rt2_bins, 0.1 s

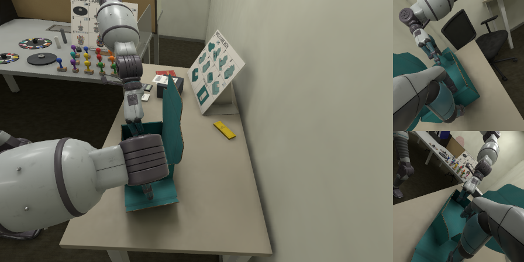R 790 -256 849, 11 10 -99, -23 97 7, 84, tips 21 -14 152, 22 126 154, 8 55 93. L 717 -25 785, 13 -2 -99, -26 97 -5, 3, tips 21 -38 152, 26 -67 150, 9 -56 72. Base. Camera 872 -648 1384, 9 74 -67, 99 -2 11

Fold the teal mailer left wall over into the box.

0 128 128 128 128 128 128 75 128 128 128 128 128 128 128 128 128 128 128 128 128 128 128 228 128 132 128 127 123 129 128 129 130 128 128 128
